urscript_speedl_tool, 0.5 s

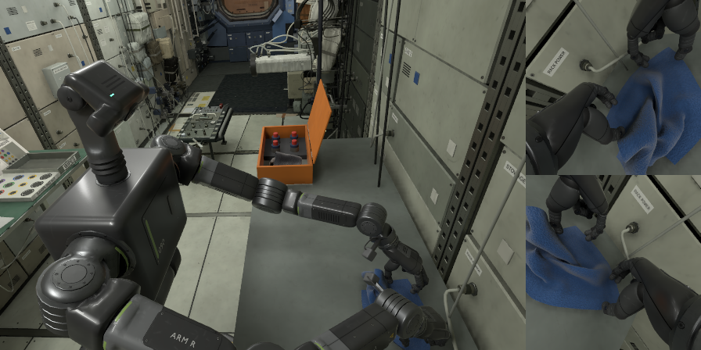R 318 769 414, 3 100 1, 93 -3 36, 47, tips 15 16 124, 23 77 125, 6 78 125, -10 40 66, -21 39 59. L 339 769 565, 2 100 -1, -87 2 49, 47, tips 15 -16 124, 23 -77 125, 6 -78 125, -10 -40 66, -21 -39 60. Base. Camera 797, -4 55 84, 100 7 0

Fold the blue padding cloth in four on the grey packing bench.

speedl(in_tool([-0.002, -0.002, 0.006, -0.01, -0.01, 0.02]), a=5) # right
rq_move(131) # right
set_thumb([0.000, 0.000, 0.000]) # right
set_index([0.000, 0.000, 0.000]) # right
set_middle([0.000, 0.000, 0.000]) # right
set_ring([0.000, 0.000, 0.000]) # right
set_little([0.000, 0.000, 0.000]) # right
speedl(in_tool([0.000, 0.002, 0.007, 0.02, 0.01, 0.02]), a=5) # left
rq_move(131) # left
set_thumb([0.000, 0.000, 0.000]) # left
set_index([0.000, 0.000, 0.000]) # left
set_middle([0.000, 0.000, 0.000]) # left
set_ring([0.000, 0.000, 0.000]) # left
set_little([0.000, 0.000, 0.000]) # left
set_base([0.000, 0.000, 0.000])
